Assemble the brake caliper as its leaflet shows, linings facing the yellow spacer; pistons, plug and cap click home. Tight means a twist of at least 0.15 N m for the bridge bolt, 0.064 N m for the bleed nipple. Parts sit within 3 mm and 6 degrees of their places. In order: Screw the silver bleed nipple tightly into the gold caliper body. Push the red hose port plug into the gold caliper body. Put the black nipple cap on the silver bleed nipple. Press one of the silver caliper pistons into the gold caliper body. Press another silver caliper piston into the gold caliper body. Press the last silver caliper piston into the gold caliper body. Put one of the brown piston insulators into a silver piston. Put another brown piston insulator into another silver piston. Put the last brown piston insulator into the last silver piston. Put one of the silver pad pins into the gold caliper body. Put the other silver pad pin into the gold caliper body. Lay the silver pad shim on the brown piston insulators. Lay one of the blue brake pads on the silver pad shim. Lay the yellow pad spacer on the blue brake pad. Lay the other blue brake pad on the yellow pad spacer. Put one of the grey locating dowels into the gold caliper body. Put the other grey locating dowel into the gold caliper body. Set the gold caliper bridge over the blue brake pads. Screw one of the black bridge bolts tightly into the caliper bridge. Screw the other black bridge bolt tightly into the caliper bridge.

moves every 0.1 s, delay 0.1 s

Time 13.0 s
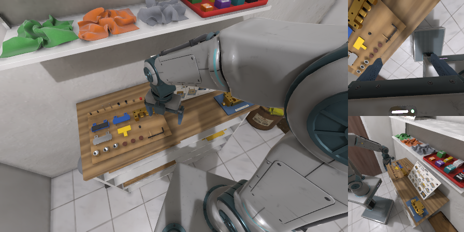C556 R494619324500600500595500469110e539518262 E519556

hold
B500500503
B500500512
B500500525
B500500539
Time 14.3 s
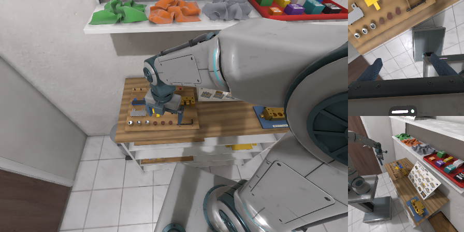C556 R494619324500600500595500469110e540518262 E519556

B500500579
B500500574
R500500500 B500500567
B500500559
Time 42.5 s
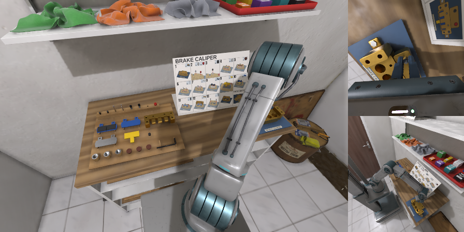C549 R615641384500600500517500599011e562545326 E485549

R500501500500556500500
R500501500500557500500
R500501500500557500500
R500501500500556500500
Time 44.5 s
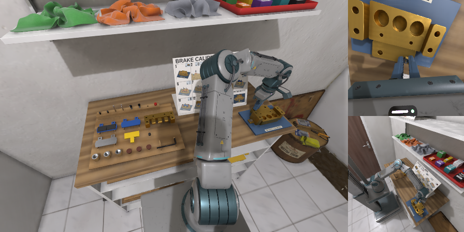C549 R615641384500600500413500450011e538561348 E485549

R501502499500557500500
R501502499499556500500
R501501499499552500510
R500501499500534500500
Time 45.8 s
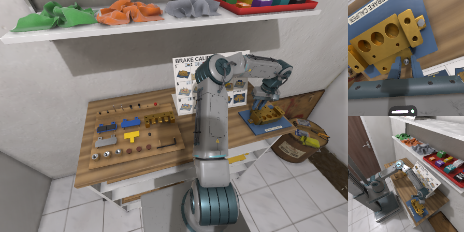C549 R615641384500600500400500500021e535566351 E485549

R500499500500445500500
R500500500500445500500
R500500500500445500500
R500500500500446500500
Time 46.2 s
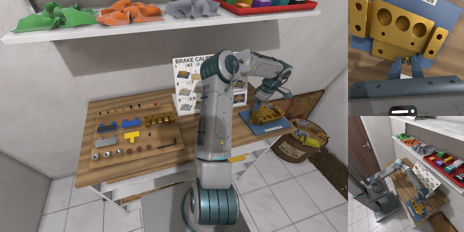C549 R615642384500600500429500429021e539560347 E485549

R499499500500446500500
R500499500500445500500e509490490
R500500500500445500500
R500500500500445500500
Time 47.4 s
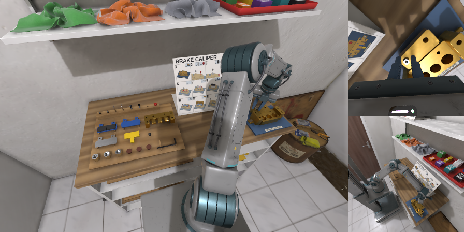C549 R615642384500600500588500453021e549550336 E485549

hold
hold
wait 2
R500500500500521500500
R500500500500542500500
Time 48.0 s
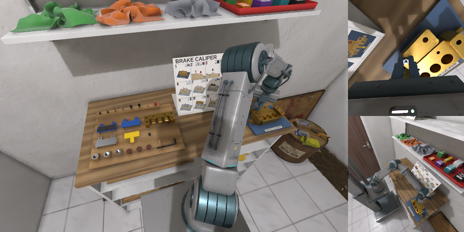C549 R615642384500600500588500453011e549550336 E485549

R500500500500552500500
R500500500500553500500
R500500500500553500500
R500500500500552500500e488512512
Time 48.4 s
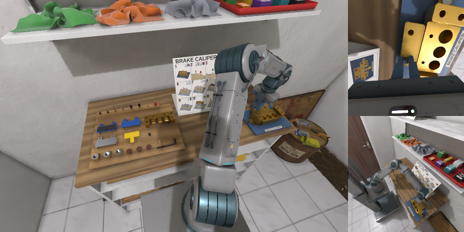C549 R615642384500600500541500409011e545552340 E485549

R500500500500552500500
R500500500500552500500
R500500500500552500500
R500500500500549500510
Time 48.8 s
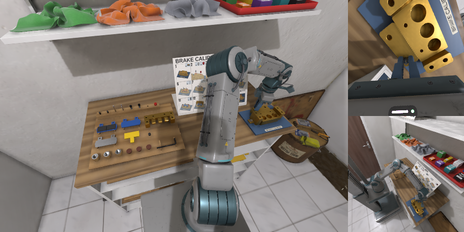C549 R615641384500600500468500405011e541557344 E485549

R500500500500532500500
hold
R500500500500502500500
R500500500
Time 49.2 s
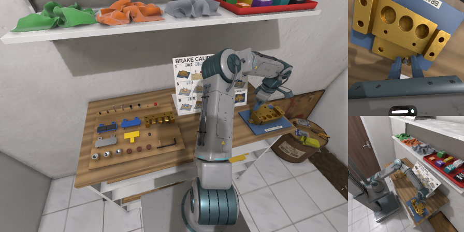C549 R615641384500600500428500430021e539560347 E485549

hold
hold
R500500500500480500500e502498499
R500500500500461500500
R500500500500452500500
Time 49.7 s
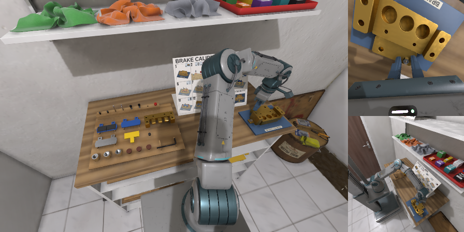C549 R615642384500600500435500424021e539559346 E485549

R500500499500452500500
R500499500500451500500
R500499500500454500500
R500499500500471500500
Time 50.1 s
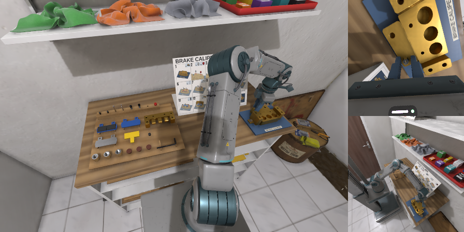C549 R615642384500600500499500400021e543555342 E485549

R500500500500489500500
hold
R500500500500500500479
hold
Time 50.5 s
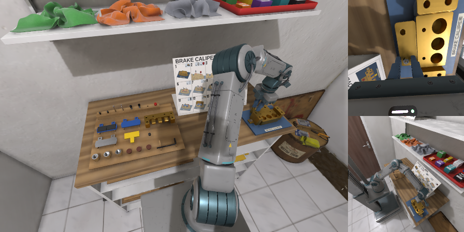C549 R615642384500600500525500403021e544553341 E485549

R500500500
hold
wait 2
R500500500500522500500e493507507
R500500500500542500500
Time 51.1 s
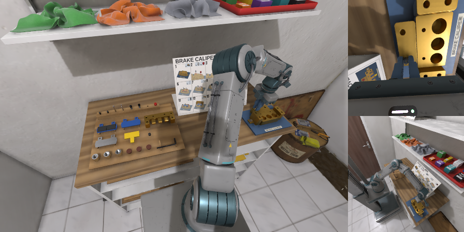C549 R615642384500600500525500403011e545553341 E485549

R500500500499542500500
R500500500500531500500
R500500500500524500500
R500500500500522500500
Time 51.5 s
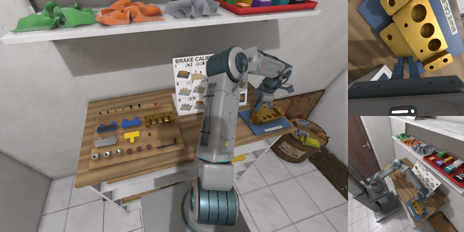C549 R615642384500600500469500405011e541557344 E485549

R500500500500522500500
R500500500500522500500
R500500500500522500500
R500500500500521500500
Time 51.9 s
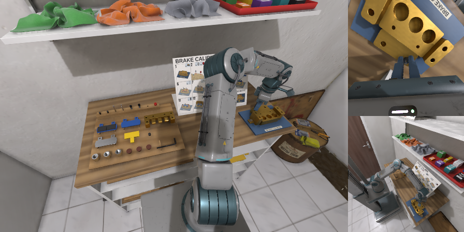C549 R615642384500600500441500419011e539559346 E485549

R500500500500517499500e495507506
R500500500500512499500
R500500500500498500500
hold
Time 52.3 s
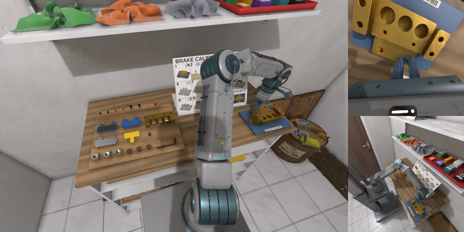C549 R615642384501600500426501433011e538560347 E485549

hold
hold
hold
R500500500500499500510
hold
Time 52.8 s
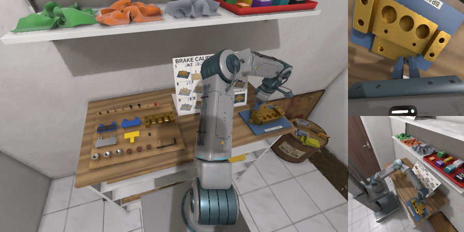C549 R615642384500600500430500429011e538560347 E485549

hold
hold
hold
hold
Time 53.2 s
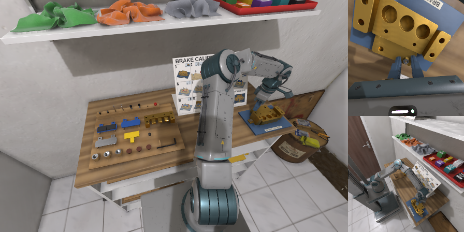C549 R615642384500600500430500428021e538560347 E485549

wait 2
R500490500
R497481499
R481479496500498500500
R463484493500495500511
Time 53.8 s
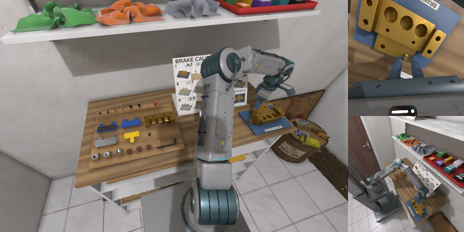C549 R614637384500600500430500428021e538558346 E485549

R449489492500492500500
R446492491500490500500
R445496491499488500500
R444498491499488500500
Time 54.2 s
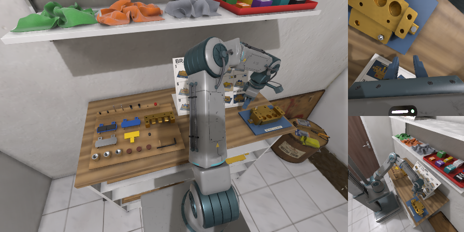C549 R594633380500600501440501420032e524548338 E485549

R444499491500488500500
R445499491500488501500
R445500492500488501500e472486472
R444501493499488500500
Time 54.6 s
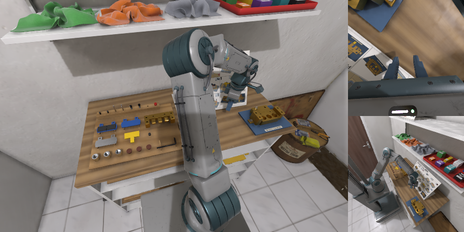C549 R571632377500600501455501411032e511540325 E485549

R443502493499488500500
R444502494500488500500
R445502495500488500500
R444502495500488500500
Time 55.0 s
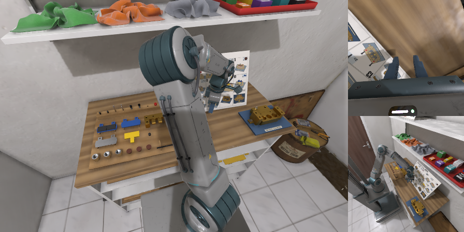C549 R545633374501600501473501404032e498534311 E485549

R444502496500488501500
R444502497500488501500e483498479
R444502498499488500500
R443502499499488500500
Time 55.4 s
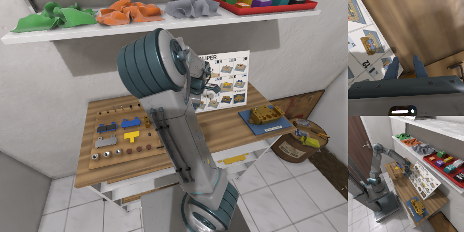C549 R524634373500600501488501401032e493533303 E485549

R444502501500488500500
R445502503500488501500
R444501507500488501500
R445501510500488501500
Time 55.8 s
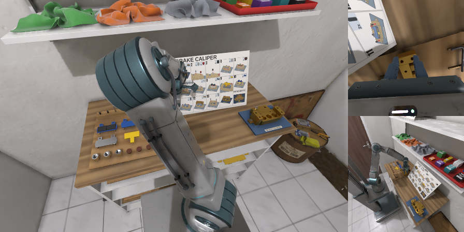C549 R498635374500600500507500400032e485535298 E485549

R447502517500488500500
R452502523500488500500
R464502532500491500500e481522521
R477501536500495501500e486523526
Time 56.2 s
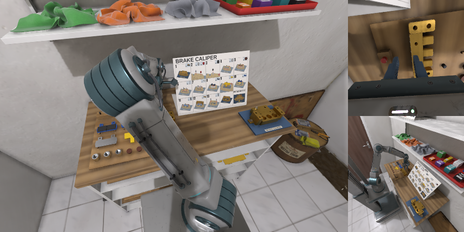C549 R480635382501600500522500402032e479540300 E485549

R490502533
R499502525
R503501513
hold
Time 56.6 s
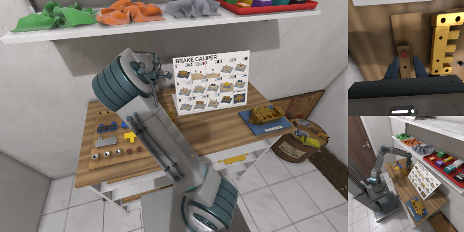C549 R476636394500600500525500403032e475548310 E485549

hold
hold
R501505501
R501511502
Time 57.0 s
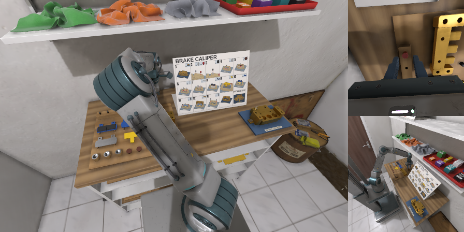C549 R477636394500600500524500403032e475548311 E485549

R501514502
R500513501
R500510500
R500507500501500500500
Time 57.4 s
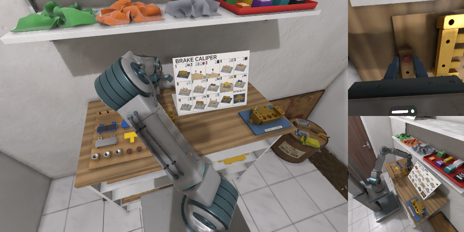C549 R477641395500600500524500403032e474550313 E485549

R500504500
hold
R500500500
R500499500500500500468
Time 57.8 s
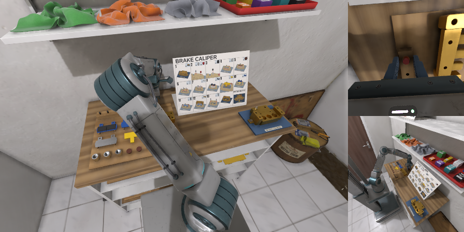C549 R477643395500600501524501403032e474550313 E485549

hold
hold
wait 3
R501495500
R501489497
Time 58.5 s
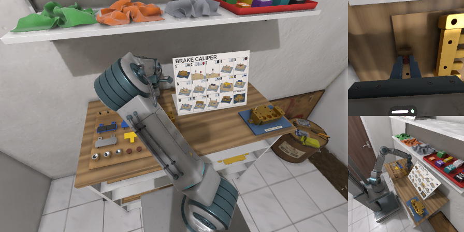C549 R477643395500600501524501403014e474550313 E485549

R500484484
R502484468
R514486459e511474466
R530490459e518473468
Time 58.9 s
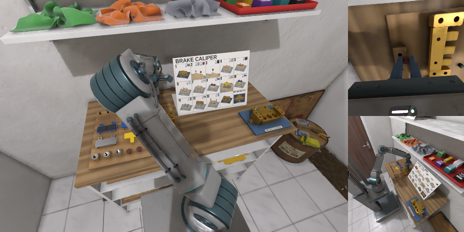C549 R477637388500600501524501403014e476545306 E485549

R544493467e524475478
R552495476499499500500
R557496486
R559496492
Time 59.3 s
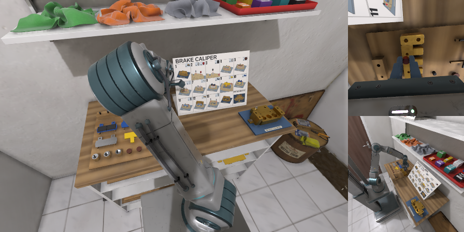C549 R493634374499600501525501403014e485534297 E485549

R559497496
R559498499500500499500
R559498501
R559498502e517500516
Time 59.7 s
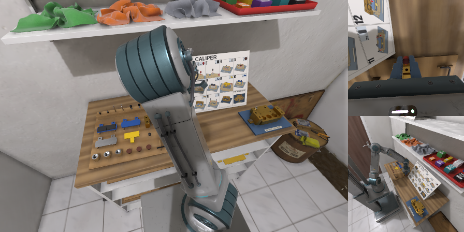C549 R517633372499600501525501403014e496530299 E485549

R559498504e516503520
R559499506500499499500e517504523
R559499507e519506525
R559498507e520508527
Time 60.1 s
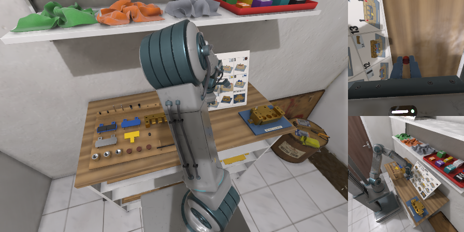C549 R542632373500600500526500403014e504530306 E485549

R558499508500500500500e521510528
R558499509e523511529
R559499509e526513530
R558499510e528514529
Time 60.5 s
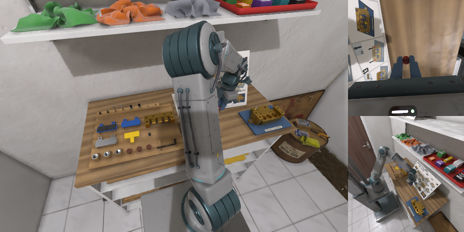C549 R566632376500600500526500404014e513534318 E485549

R558500510e531516528
R558500511500499500500e533518527
R558500511e536520526
R558501511e538522524
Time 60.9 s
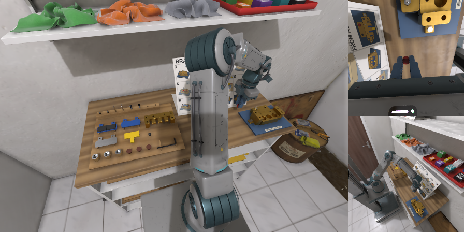C549 R590632380500600500527500404014e525541330 E485549

R558502512e540524521
R557503512e542526519
R553506511e542527516
R547509510e539527512
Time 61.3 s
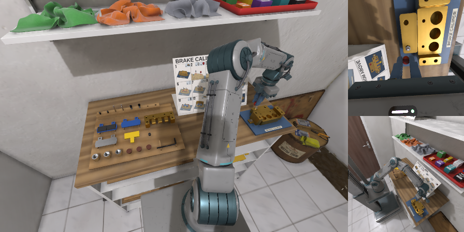C549 R614632385500600499527500404014e542551340 E485549

R534512508e529522508
R521512505e518516506
R509508502
hold
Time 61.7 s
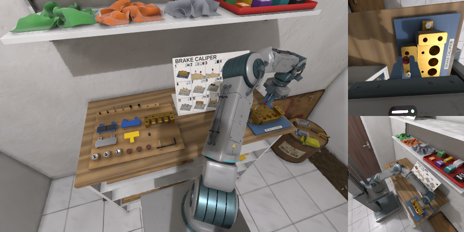C549 R629637388500600500527500404014e555561344 E485549

R500500500
hold
hold
R499502499
R499504498
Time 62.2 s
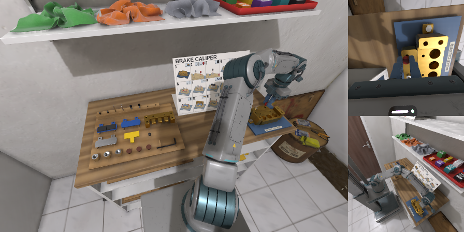C549 R630637388500600500527500404014e556561344 E485549

R499506498
R500506499
R500506500
R500507500
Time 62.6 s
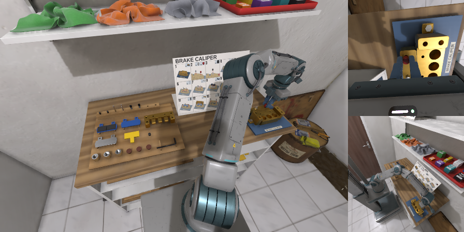C549 R629639388500600500527500404014e555562344 E485549

R500509500500500500500
R500511500
R500512500
R500513500
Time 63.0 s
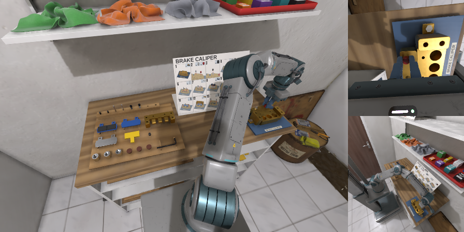C549 R630640388501600501527500404014e556562345 E485549

R499511500
R499509500
R499506500
R500503500
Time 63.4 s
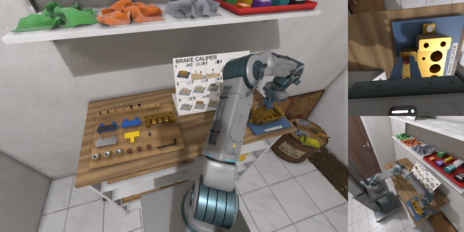C549 R630641388501600501527500404014e556562345 E485549

R500500500
R500497500500500500500
hold
hold
R500498500
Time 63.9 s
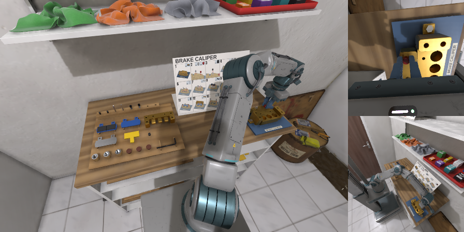C549 R629641388500600500527500404014e555562344 E485549

R500499500500500500511
hold
hold
hold
R499501500
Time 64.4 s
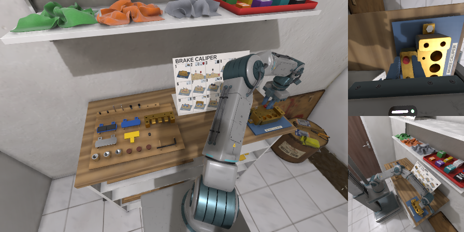C549 R630641388500600500527500404025e556562344 E485549

hold
hold
hold
R500494500
R498488499
